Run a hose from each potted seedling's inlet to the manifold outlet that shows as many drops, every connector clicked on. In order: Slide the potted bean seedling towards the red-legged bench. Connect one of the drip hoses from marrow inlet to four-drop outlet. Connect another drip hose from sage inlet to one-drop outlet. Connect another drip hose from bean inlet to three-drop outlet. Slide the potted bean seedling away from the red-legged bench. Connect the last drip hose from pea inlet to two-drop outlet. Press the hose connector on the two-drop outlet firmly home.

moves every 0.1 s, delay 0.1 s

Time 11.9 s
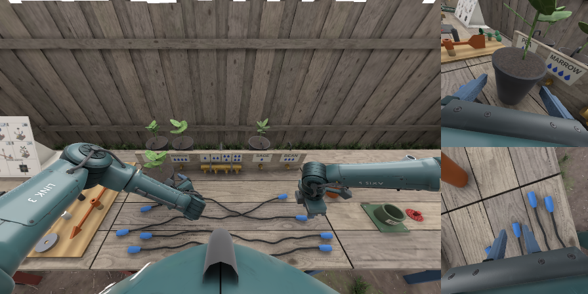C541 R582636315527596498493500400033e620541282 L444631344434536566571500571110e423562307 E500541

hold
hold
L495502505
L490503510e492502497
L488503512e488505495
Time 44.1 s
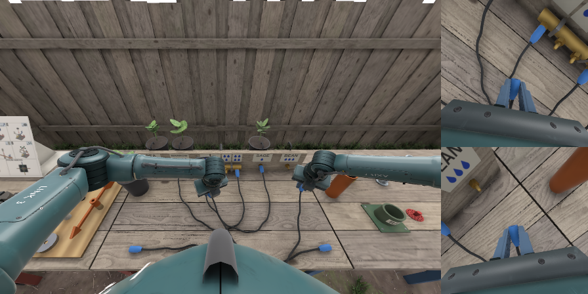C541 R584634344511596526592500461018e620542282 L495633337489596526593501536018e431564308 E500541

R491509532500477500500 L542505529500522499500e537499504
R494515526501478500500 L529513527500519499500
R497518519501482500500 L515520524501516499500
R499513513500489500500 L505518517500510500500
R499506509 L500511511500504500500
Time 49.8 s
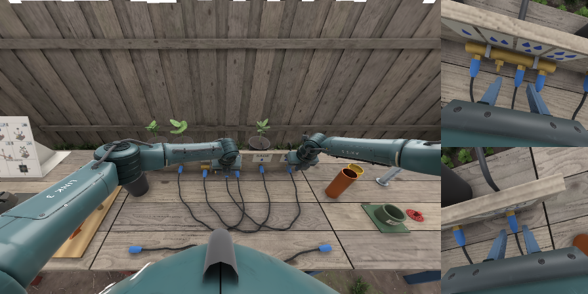C541 R585634365502596529600500494033e613544290 L505631359497594533600502503056e440561310 E500541

R504495455500523500500 L447498488513488506540e461495495
R504499453500524501500 L445499489513488506536e463497493
R505500453499525501500 L445499489513489506500e466499491
R505501452499525500500 L445499489514488506500e467500489
R504500452500524500500 L445499488514488506500e470501488
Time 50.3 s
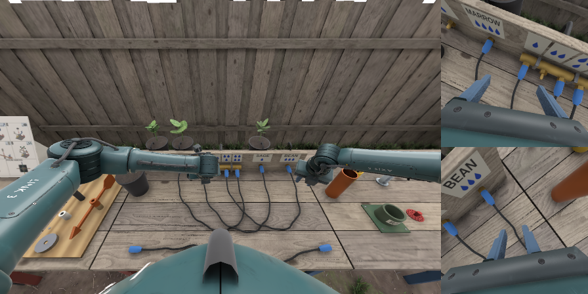C541 R587630339513596525587501450033e625541275 L475628352477581554596509527106e417559306 E500541

R504501452500524500500 L445499488513488506500e471501487
R505501452499525500500 L446498488513488506500
R505501452499524500500 L446498488513488506500
R504500452500524500500 L445498487514489506500e475504483
R503500452500524500500 L445498487514489506500e476501483
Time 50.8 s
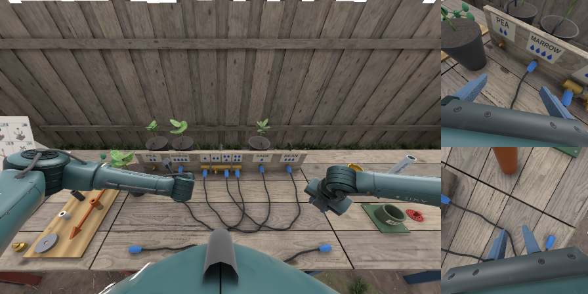C541 R590630316522596517561501420033e630542265 L449627346458564564587509548110e404560299 E500541

R503501453500523500500 L446498487513488506500e478502483
R504503456500522500500 L446499488513488506500e479503482
R503508465499520500500 L453502494512489505500e486505486
R502514479499516500500 L463507504510491504500e494506492
R501515490500510500500 L475509509507494503500e500507497
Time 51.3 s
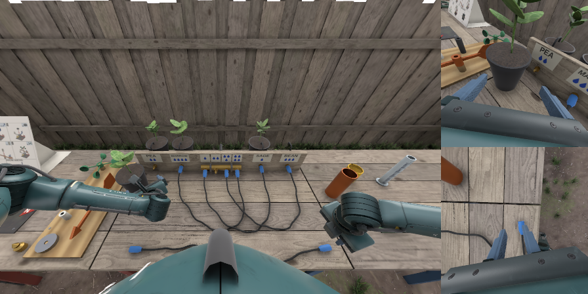C541 R591632291527596506521501402033e633544254 L419627341438541566573502568110e393562290 E500541

R500511497500504500500 L486508508
R500506500500501500500 L494505505501499501500
R500503500
R500502500 L500501502
hold
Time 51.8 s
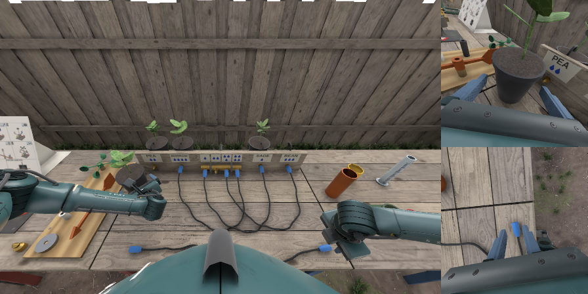C541 R591637290527596504514501401033e633545255 L413630344434536566570500571110e393563290 E500541

hold
L499500501
L494501505
L489503510
L488504512501501500500
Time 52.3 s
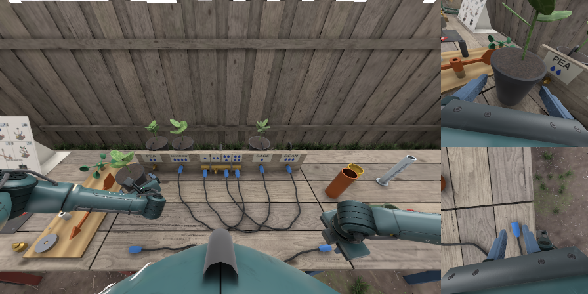C541 R591637290527596504514500401033e633545255 L410631346434537566570500571110e393563289 E500541

L488504511
L490504509
L492502507500500500486
L496501504
hold
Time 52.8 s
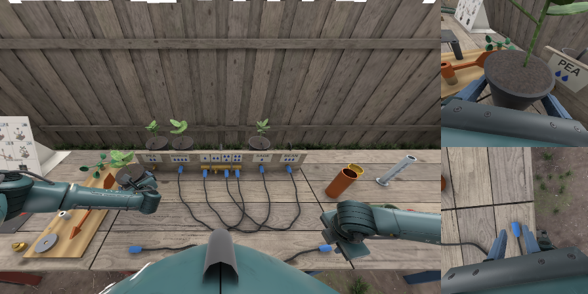C541 R591637290527596504514501401033e633545255 L406633350434536566571500570098e392563288 E500541

hold
L502500500
L511500499e507501506
L523500497e513504510
L531500496e516507511
L532499495e518509511
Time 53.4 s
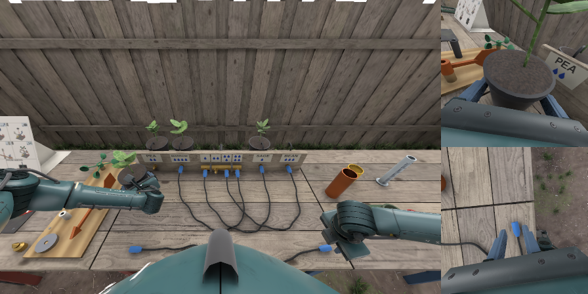C541 R591637290527596504514500401033e633545255 L412633349434536566571500570097e396565292 E500541

R500500500 L532499495e519509511
L532498495500500500497
L532498495500500500496
L532498495501500501508
L531499496
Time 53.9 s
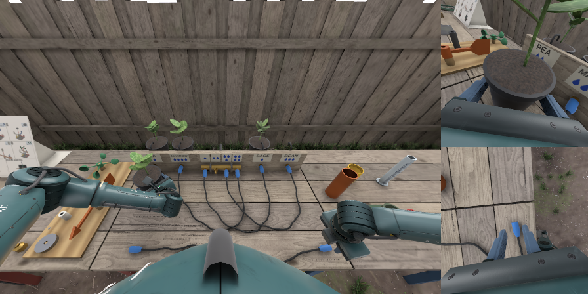C541 R591637290527596504514500401033e633545255 L427633347435537566571500570097e404569296 E500541

L529499496e522507508
L523499496e518503507
L515499497500500500513
L507499499
hold
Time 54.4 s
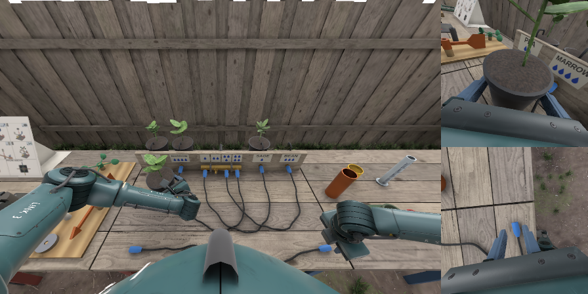C541 R591637290527596504514500401033e632545256 L440633345434536566571500571106e414573299 E500541

hold
L502500498
L508498491
L516496484500500499483
L522497479498498496500e515497508
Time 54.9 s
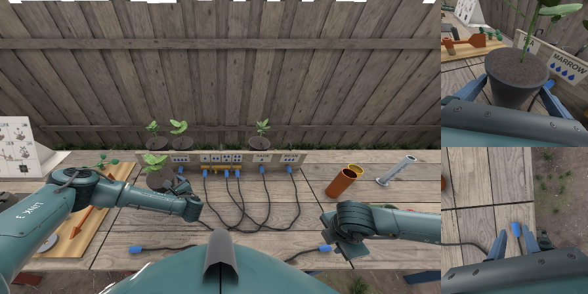C541 R591637290527596504514500401033e633545256 L443632343434536566571500571110e415573299 E500541

L522498475497495492460e523482518
L514498466495490488460e516477517
L503498456492486484460e496483506
L488500450490483479460e470492492
L476501449490481476464e449496479
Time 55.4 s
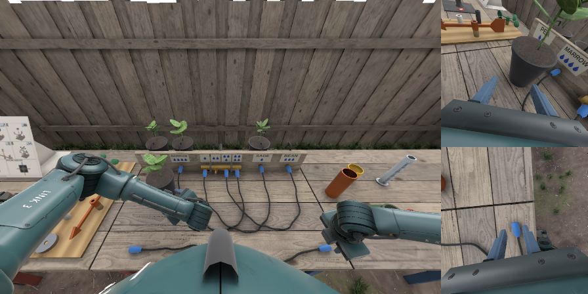C541 R591637290527596504514501401033e632545255 L450631324435556552558493581065e420567304 E500541

L469501450489479476500e439495469
L468500451489478476500e436491460
L467500452489478476500e436484451
L468499456490479477500
L474502464492483481500
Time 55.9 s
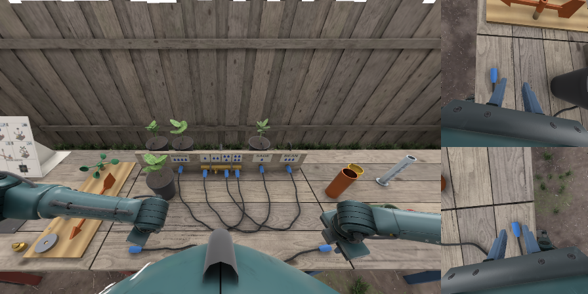C541 R591637290527596504514501401033e633545255 L432631296459590512516494598033e383560280 E500541

L481506473493487485500
L490509485495491490500
L497509495
L500507500500499499500
L500504501
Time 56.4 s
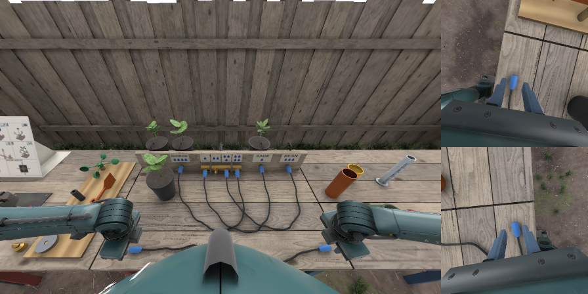C541 R591637290527596504514500401033e633545256 L427635289472596501502500600033e375556268 E500541

hold
L500501500499500500500
hold
L500500501500500500500
hold
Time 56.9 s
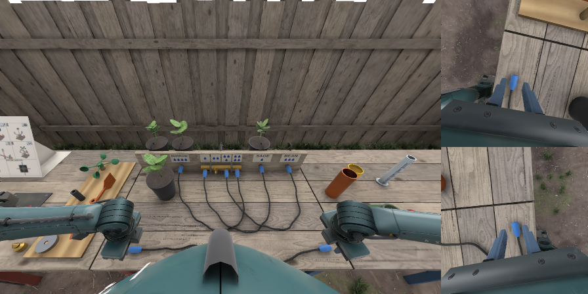C541 R591637290527596504514500401033e633545256 L427636289473596501502500600033e375556268 E500541

hold
R501511500 L499511500
R501522500 L498522501
R501527500499500500500e495512512 L499528501
R501526501e494513512 L500527501
R501520500 L500521500
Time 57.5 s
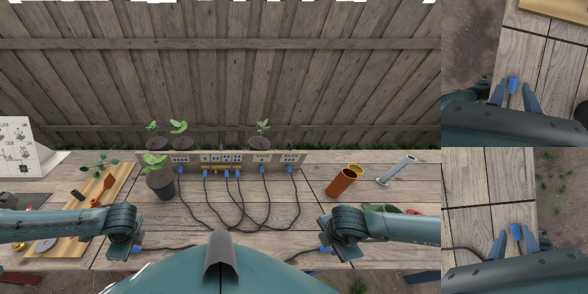C541 R592646289527596503514499401033e631549260 L426645289472596501502500600033e377560269 E500541

R500513500 L500513499
L500507500
hold
L500500500
R500500501500500500467 L500500500500500500467
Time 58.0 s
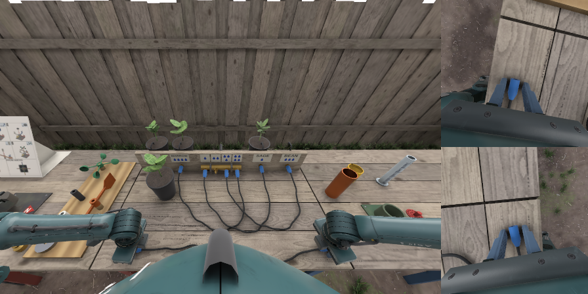C541 R592651290527596504514500401033e630551262 L426650290472596501502500600033e378562270 E500541

hold
hold
R500500500
hold
hold
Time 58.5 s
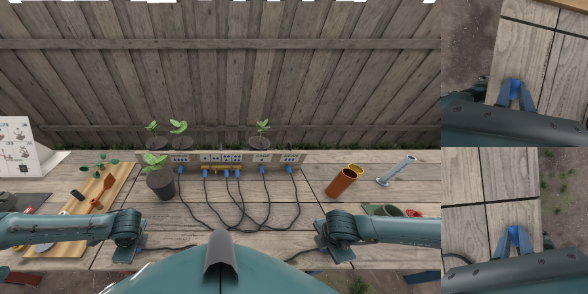C541 R592651290527596504514500401018e630551262 L426650289472596501502500600018e378562270 E500541

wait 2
R500488500500499500500 L500492500e499493502
R498476501500497500500 L500484501500501500500
R490468506500492500500 L499476503502507498500
R479467512500486500500 L497473507504514496500
R466477520500483500500 L495475516505518495500
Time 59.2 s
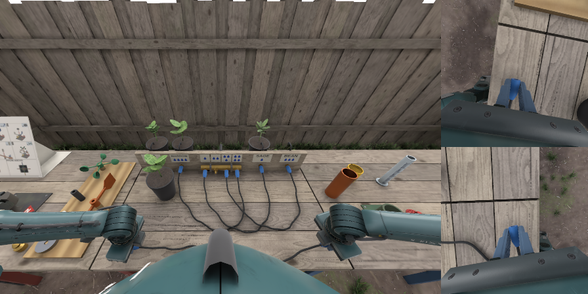C541 R587639292526596507526500403018e631547260 L426641291476597506512497599018e374556266 E500541

R457489525500483500500 L493480524506519494500
R453497528500483500500 L493489531506520494500
R451498528500482500500 L493495534506520494500
R451499528500482500500e464505548 L492498536505520494500
R451499529501482500500 L492500536505520494500
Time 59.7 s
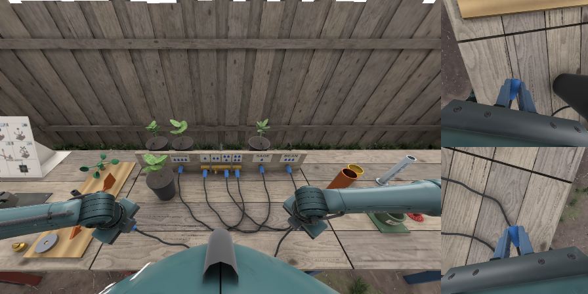C541 R563635307523596515556500417018e617551285 L422635307491597523546484587018e369549258 E500541

R451498529501482500500 L493500536506519494500
R451498528500482500500 L494499535506519494500
R451498527500483501500 L495499535506520495500
R451498528500483501500 L495499535506520495500e502497507
R451498528500482500500 L496498535505520495500e503496511
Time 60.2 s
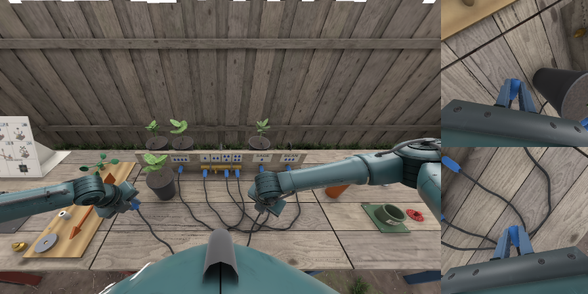C541 R539634320518596522577500437018e600552299 L419634324509594532569471566018e369548257 E500541

R451499528500482500500 L496498535505520495500
R451499528501482501500 L497498535506520495500
R451498527500482501500 L498497536506520495500
R451498527500482500500 L500498536505521495500
R451499527500483500500 L503500535505521496500
